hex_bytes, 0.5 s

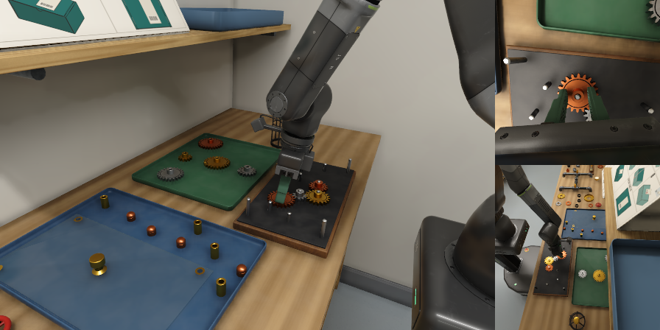R 93 384 622, -14 99 3, 26 1 97, 30. Camera 428, 2 45 89, 100 -4 0

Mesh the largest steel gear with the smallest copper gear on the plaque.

8B38136557F781A83AB91
